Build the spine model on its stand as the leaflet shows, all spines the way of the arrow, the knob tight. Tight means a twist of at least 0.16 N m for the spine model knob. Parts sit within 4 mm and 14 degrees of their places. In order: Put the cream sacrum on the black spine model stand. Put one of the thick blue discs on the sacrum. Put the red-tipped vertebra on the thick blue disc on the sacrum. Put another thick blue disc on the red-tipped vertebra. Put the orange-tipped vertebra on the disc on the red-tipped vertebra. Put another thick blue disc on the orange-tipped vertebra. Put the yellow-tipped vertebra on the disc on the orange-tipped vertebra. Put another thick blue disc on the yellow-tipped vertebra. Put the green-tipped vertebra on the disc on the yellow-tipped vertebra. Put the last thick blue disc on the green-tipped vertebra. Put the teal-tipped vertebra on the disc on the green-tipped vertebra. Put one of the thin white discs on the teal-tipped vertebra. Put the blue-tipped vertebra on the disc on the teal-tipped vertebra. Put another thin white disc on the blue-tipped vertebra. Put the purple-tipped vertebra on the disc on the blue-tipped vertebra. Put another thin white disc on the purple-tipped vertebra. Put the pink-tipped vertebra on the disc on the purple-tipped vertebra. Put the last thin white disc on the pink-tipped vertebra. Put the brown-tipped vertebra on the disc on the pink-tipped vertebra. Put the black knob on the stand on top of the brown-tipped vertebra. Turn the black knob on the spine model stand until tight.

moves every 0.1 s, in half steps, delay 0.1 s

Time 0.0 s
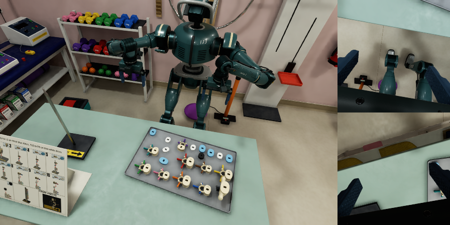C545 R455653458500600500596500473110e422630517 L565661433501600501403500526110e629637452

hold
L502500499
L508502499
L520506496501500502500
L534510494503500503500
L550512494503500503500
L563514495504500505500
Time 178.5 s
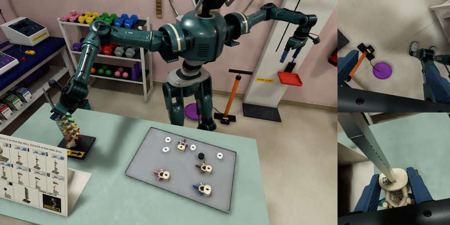C545 R378649395430570512518501598043e427585458 L684636503500600500413500451110e662592574

R500502500500500500514
hold
hold
hold
R503496501
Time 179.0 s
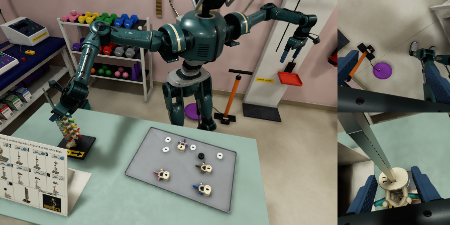C545 R378650395430570512518501598057e427585457 L683636503500600500413500451110e662592574

R509486501
R520474500500502500500
R532456499
R543442499500502500496
R556440498
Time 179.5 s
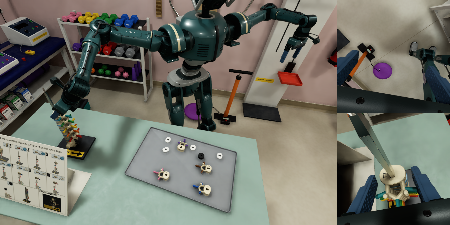C545 R383643395430570513519501598057e427582460 L683636503500600500413500451110e662592574

R564450497503502501500
R570470492
R573486487500502500500
R560496488e499514483
R540500492
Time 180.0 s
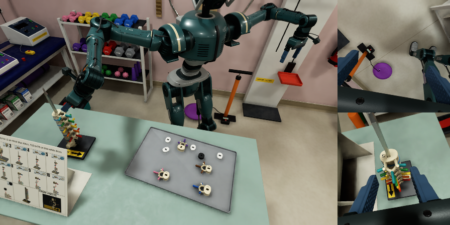C545 R401634393430570514520501598053e428582458 L684636503500600500413500451110e662592574

R520502496
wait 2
R500500500
hold
R504506498
R515520494501500497500
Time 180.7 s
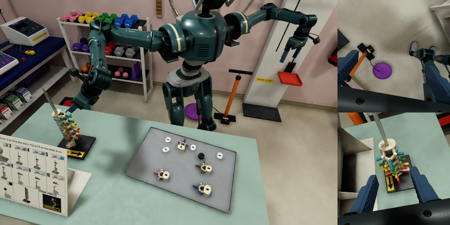C545 R405634392430570514520501598053e428583456 L683636503500600500413500451110e662592574

R532542489501502493500
R550564485500504489500e501530467
R567580483501506487500e504540457
R585594481500506485500e510544446
R604602484502506484500e515546439
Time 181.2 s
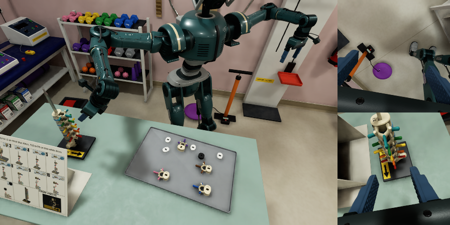C545 R417649388437576517523498597053e429591447 L683636503500600500413500451110e662592574

R623606489505506485500e521554430
R637602496505508487500e533556423
R645596504506508489500e542552419
R646590516508506492500e551552420
R647578524507506495500e560546420
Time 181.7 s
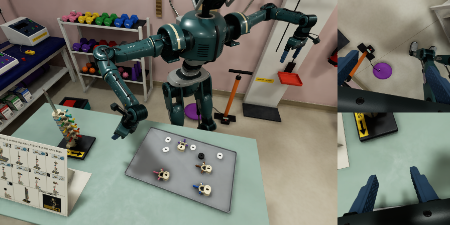C545 R451676387447581524529491595053e438605426 L683636503500600500413500451110e662592574

R640566534504506500500e569540423
R629550537502504506500e575528427
R616540542502502510500e579526434
R600530542500502511500e578520443
R584522540497500512500e577510450
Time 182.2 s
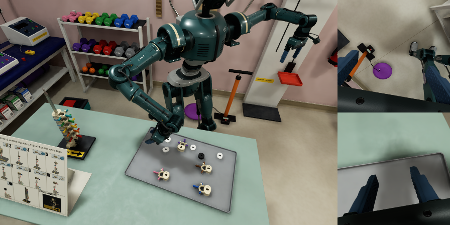C545 R485691396444578528532490594053e458614408 L684636503500600500413500451110e662592574

R568514537495500513500e573504458
R553508534495500513500e567506467
R540504529494500511500e553500476
R528502521495500509500e542498482
R519502514497500508500e532502489
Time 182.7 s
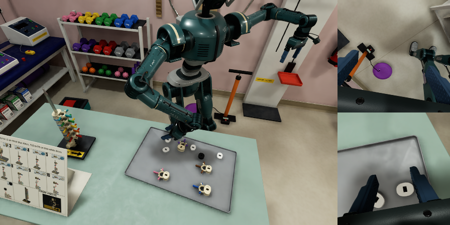C545 R501693404435572524533498594053e474614399 L683636503500600500413500451110e662592574

R512502508498500505500e519504494
Re507498497
R500500500
hold
hold
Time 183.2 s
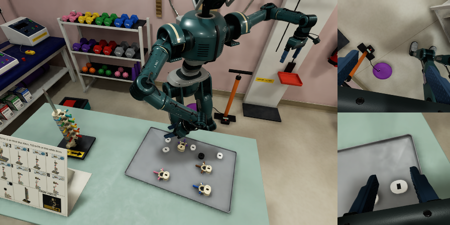C545 R503694406433571523533501594053e477614398 L683636503500600500413500451110e662592574

R500514500
R500530500500502500500
R500540500500504500500
R500542500
R500540500
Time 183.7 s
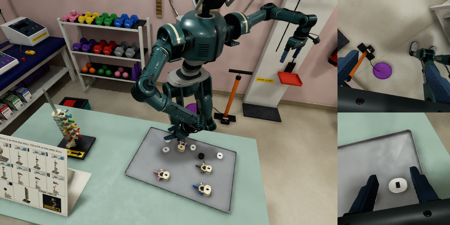C545 R503700406433570524535500594053e479618398 L684636503500600500413500451110e662592574

R500536500
R500532500
R500526500
R500516500
hold
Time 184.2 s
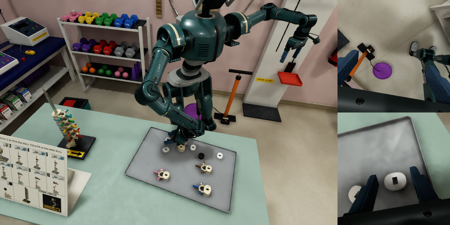C545 R503708406433570524535500594053e482622399 L683636503500600500413500451110e662592574

hold
R500500500500502500495
hold
R500500500500500500495
R500500500500500500495
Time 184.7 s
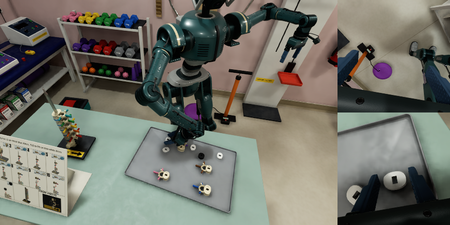C545 R503709406434571525535500594047e482622399 L683636503500600500413500451110e662592574

hold
R500500500500500500495
hold
R500500500500500500495
hold
R500500500500500500495
R500496500
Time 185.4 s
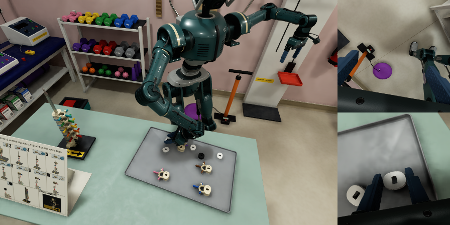C545 R503709406433570525535500594037e482622399 L683636503500600500413500451110e662592574

R500482500
R500466500
R500450500
R500444500
R500448500e484470498
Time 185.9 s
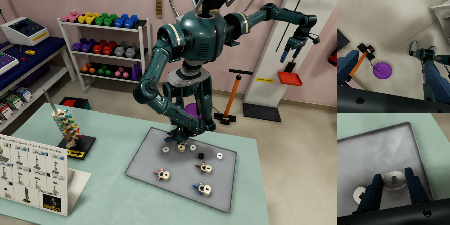C545 R503701406434571524535501594037e478618399 L683636503500600500413500451110e662592574

R500460500e490474498
R500476500
hold
hold
hold
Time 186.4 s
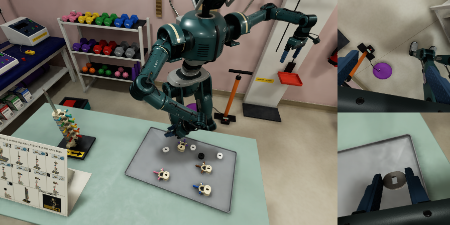C545 R503694406434571525535500594037e477614398 L683636503500600500413500451110e662592574

R499500498
R493500494
R484500487500502500500e480506509
R471500478500504500500e467510514
R456498469500504500500e456506519
R440494460500504500500e446504525
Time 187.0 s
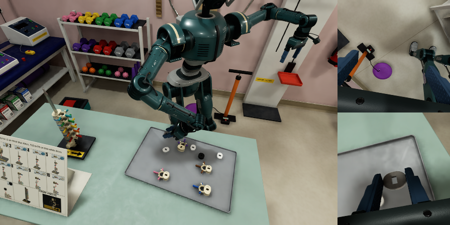C545 R498693402434571526537500593037e471616401 L683636503500600500413500451110e662592574

R422488455500504500500e436504534
R405482451500504500500e428498541
R390472451e424490547
R374462454e421482555
R360450457e424476561
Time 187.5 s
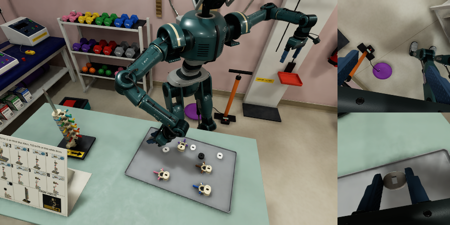C545 R474688390435571528540500592037e452614412 L683636503500600500413500451110e662592574

R352436463498498501500e425466569
R347422472498494501500
R344408481498492501500
R347396489500490500500
R356386498501490502500e457430577 Le498500501
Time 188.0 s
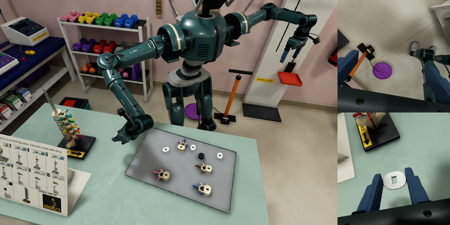C545 R438671383434571526537500593037e437604428 L683636503500600500413500451110e662592574

R368380506501490502500e471420571
R379372512501488502500e479420570
R394370517500488500500e488426568
R407370522498488501500e495430565
R421372525500490500500e501438558
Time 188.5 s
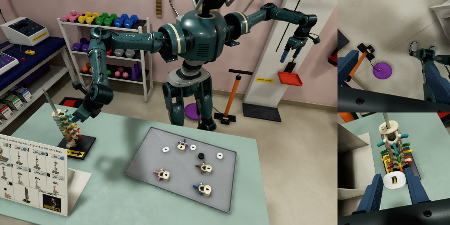C545 R405639386432571520528500596037e429585447 L684636503500600500413500451110e662591574

R435378525500490500500e505448548
R449394524501492502500e507458538
R465414519501492502500e508468529
R478436514
R487458510500496500500
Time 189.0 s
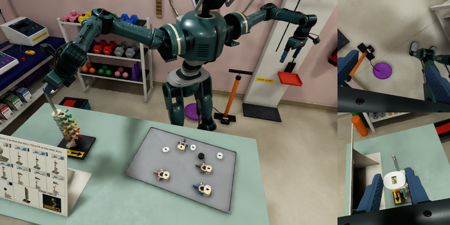C545 R388607392430571513519500598037e431571460 L683636503500600500413500451110e662592574

R493480505
hold
hold
hold
hold
R486508502
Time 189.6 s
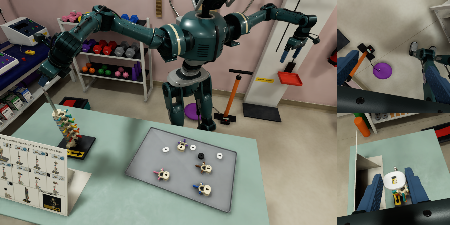C545 R387604393430571513518500598037e431570461 L683636503500600500413500451110e662592574

R472516505500502500500
R462522507
R460524508
R472520505
R487516501
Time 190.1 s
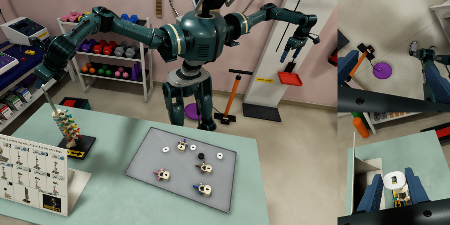C545 R379608395430571514519500598037e430572461 L683636503500600500413500451110e662592574

R497514499
R500514500
R500514500
R500516500
R500520500
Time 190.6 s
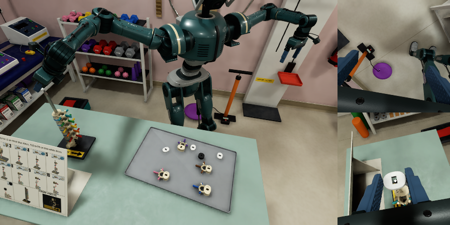C545 R378612395430570513519500598037e430573461 L683636503500600500413500451110e662592574

R501524502
R500526500
R500528500
R500534500
R500544500
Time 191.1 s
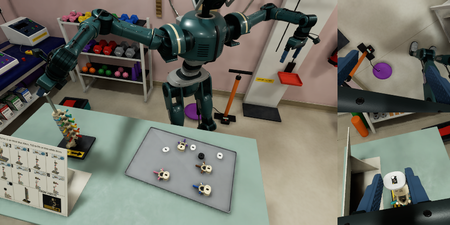C545 R378619395430570513519500598037e429575461 L683636503500600500413500451110e662592574

R500564500
R502582499
R502586499
R500578500
R500556500
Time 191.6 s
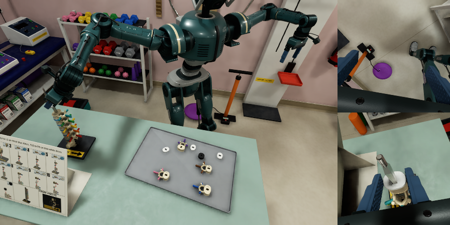C545 R378638395430570513519500598037e428579458 L683636503500600500413500451110e662592574

R500536500
R500516500
hold
hold
R500502500500500500514
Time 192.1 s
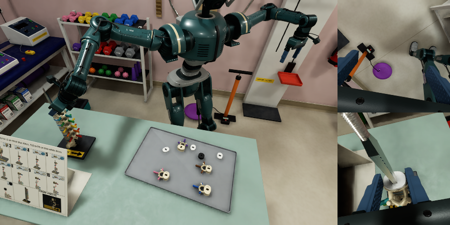C545 R378644395430570513519500598037e428580457 L684636503500600500413500451110e662592574

hold
hold
hold
R501498502500500500505
R505486502500502500500
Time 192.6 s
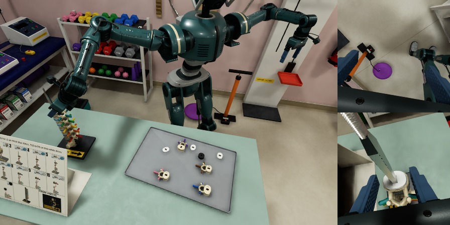C545 R378644395430570513519500598056e428580457 L683636503500600500413500451110e662592574

R511474506
R525458513500502500500
R538450519500502500500
R547448524
R550458525e502484530
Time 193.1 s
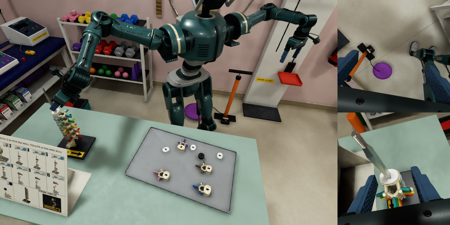C545 R385635398430570514520501598056e429576461 L683636503500600500413500451110e662592574

R541470520
R530482514500502500500
R514490507
R505498502
hold
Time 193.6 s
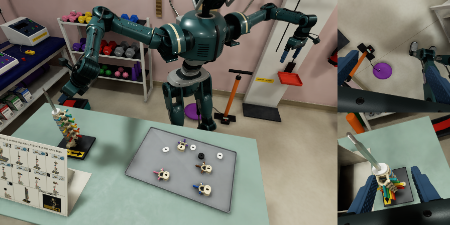C545 R393629402430570515521501598056e429573467 L684636503500600500413500451110e662592574

hold
hold
R501502497
R504506494497502499500
R507512486492504497500
R514518477485508495500
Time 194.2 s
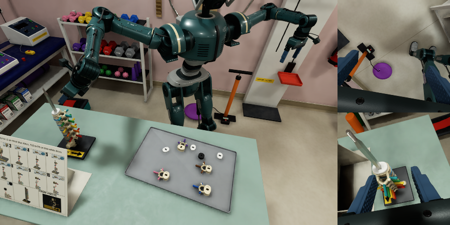C545 R393630401431571514522502597056e429573466 L683636503500600500413500451110e662592574

R520526470482510493500
R524532464479514492500e499512477
R530538457474516489500e500512470
R537544449470520486500e499516468
R546548444467524484500e498526464
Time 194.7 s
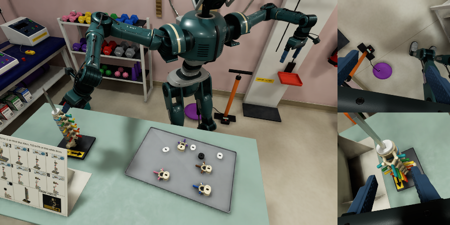C545 R400639390439579507536521591056e429578459 L684636503500600500413500451110e662592574

R553554441466528482500e499530461
R562556437465532478500e501534456
R570560434463536474500e504534453
R577562430464540472500e506534454
R584564432465544469500
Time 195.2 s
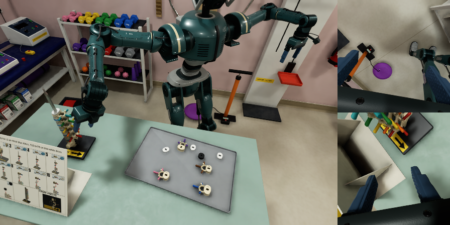C545 R417655373456590495567536565056e429587447 L683636503500600500413500451110e662592574

R595564432466550467500
R604562432469554463500
R612562435474558459500
R617560437477560456500
R623556441480564454500
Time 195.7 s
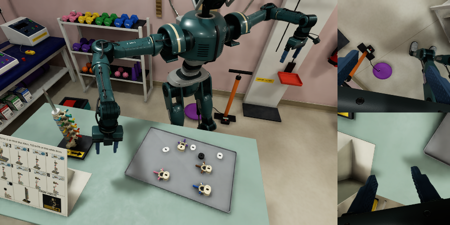C545 R444671355484598485597518515056e434599433 L683636503500600500413500451110e662592574

R627552446485566454500
R629548450491566454500
R633544455497566451500
R633540461503566451500
R631536466508566451500
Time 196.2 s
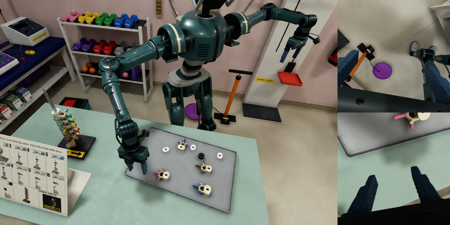C545 R478684342516596479587476456056e443611421 L683636503500600500413500451110e662592574

R629530471512566451500
R626526475515564454500
R624522480520562455500
R617518485523558456500
R610514488524554459500
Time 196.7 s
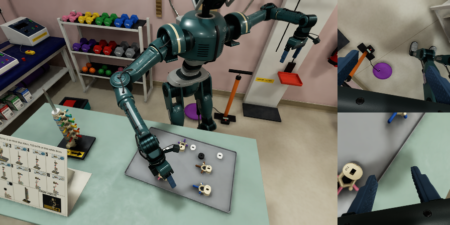C545 R511691335542588476534460415056e455623413 L684636503500600500413500451110e662592574

R603512491526548463500
R595510494526544465500e541524483
R587506496527542467500
R577504498525538472500
R569502499522532475500
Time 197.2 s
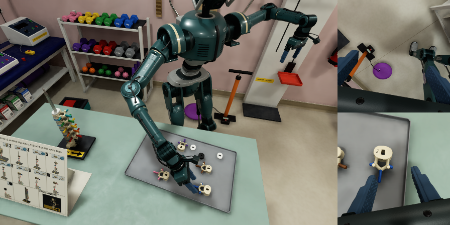C545 R536693334558578475487479403056e466630408 L683636503500600500413500451110e662592574

R559502501521526478500
R548502501518522481500
R538502501515518485500
R529500501511512489500
R518500501506508493500
